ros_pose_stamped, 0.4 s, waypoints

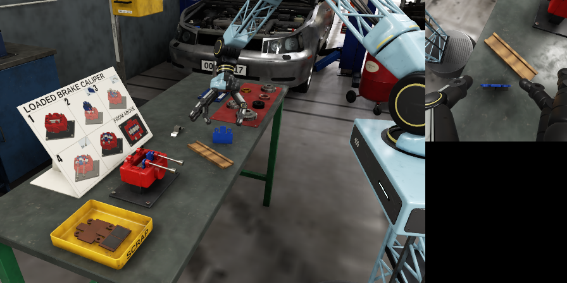R 544 -393 97, -3 60 -80, 100 4 -1, 90, tips 0 -58 176, 30 116 164, 0 56 178, -30 117 163. Base. Camera 468 720 620, 9 -87 -48, -99 -11 2
pose: {position: {x: 0.5435, y: -0.3933, z: 0.0969}, orientation: {x: -0.658, y: -0.683, z: -0.218, w: 0.231}}
gripper: {position: 0.0904}
thumb: {thumb_x: 0.0000, thumb_y: -0.0577, thumb_z: 0.1761}
index: {index_x: 0.0303, index_y: 0.1156, index_z: 0.1644}
middle: {middle_x: 0.0000, middle_y: 0.0559, middle_z: 0.1777}
ring: {ring_x: -0.0303, ring_y: 0.1170, ring_z: 0.1633}
base: {forward: 0.0000, left: 0.0000, turn_left: 0.000}

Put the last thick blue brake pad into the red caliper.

pose: {position: {x: 0.5430, y: -0.3939, z: 0.0994}, orientation: {x: -0.660, y: -0.686, z: -0.209, w: 0.225}}
gripper: {position: 0.0918}
thumb: {thumb_x: 0.0000, thumb_y: -0.0587, thumb_z: 0.1761}
index: {index_x: 0.0303, index_y: 0.1242, index_z: 0.1575}
middle: {middle_x: 0.0000, middle_y: 0.0565, middle_z: 0.1777}
ring: {ring_x: -0.0303, ring_y: 0.1240, ring_z: 0.1573}
base: {forward: -0.0002, left: 0.0000, turn_left: 0.000}
